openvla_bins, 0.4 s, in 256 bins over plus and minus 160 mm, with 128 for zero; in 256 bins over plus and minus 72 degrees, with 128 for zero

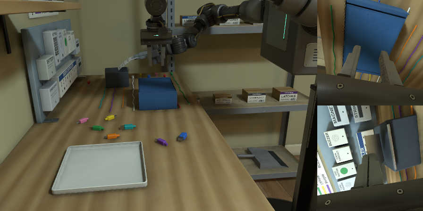R -108 -236 1395, -96 23 18, 28 89 36, 0. L -8 -162 1075, 1 89 46, -100 5 -6, 34. Base. Camera 371, -2 -94 -33

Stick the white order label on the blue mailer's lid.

129 127 128 128 128 128 0 128 128 128 128 128 128 80 128 128 128
